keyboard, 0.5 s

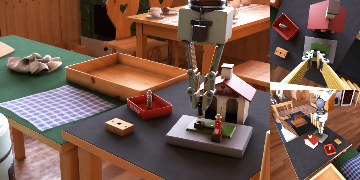R 173 407 1027, 0 100 0, 91 0 -41, 14. Base. Camera 517, 0 35 94, 100 0 0

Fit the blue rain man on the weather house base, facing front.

> f15 x14
